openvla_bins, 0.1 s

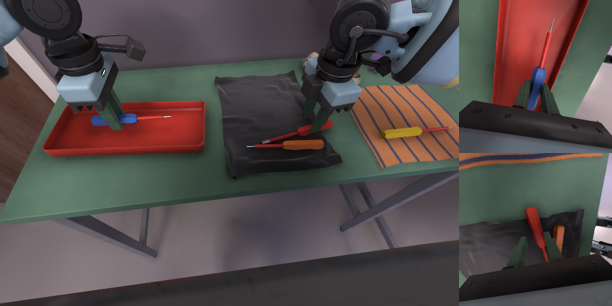R 186 -75 464, 1 56 83, 24 80 -55, 34. L -232 -71 423, -1 56 83, 8 82 -56, 22. Base. Head -7 56. Camera 381, 0 -56 -83

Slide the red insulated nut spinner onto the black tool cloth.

130 129 128 128 126 126 79 128 128 128 128 128 128 20 128 128 128 128 128
